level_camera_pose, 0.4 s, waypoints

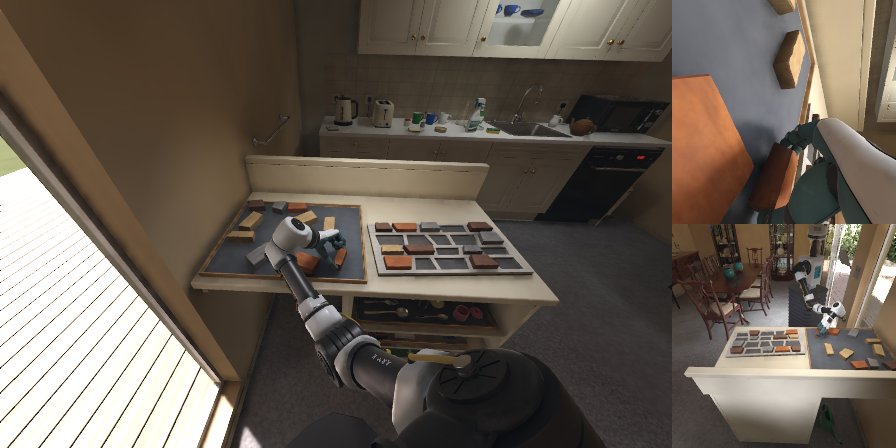R 20 550 531, 59 79 -16, 27 0 96, 73, tips 15 4 125, 24 95 126, 6 90 125, -10 40 65, -21 39 58. Base. Head -38 36. Camera 1463, 1 61 79, 100 -2 0
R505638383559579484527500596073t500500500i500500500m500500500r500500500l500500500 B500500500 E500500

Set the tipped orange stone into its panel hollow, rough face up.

R505633383559579483527500596055t503545491i498473499m499476495r500500495l501500496 E501500
